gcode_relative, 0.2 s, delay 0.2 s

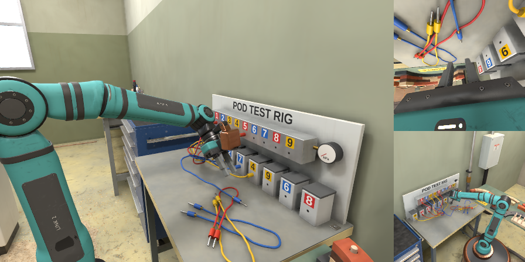R 519 -189 121, -3 -64 -77, 100 -5 0, 27. Camera -61 -607 479, 68 68 -28, 70 -71 -2

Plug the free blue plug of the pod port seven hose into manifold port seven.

G91 G1 X5.2 Y-12.6 Z-32.3 A2.1 B-0.1 C0.5 S22.4
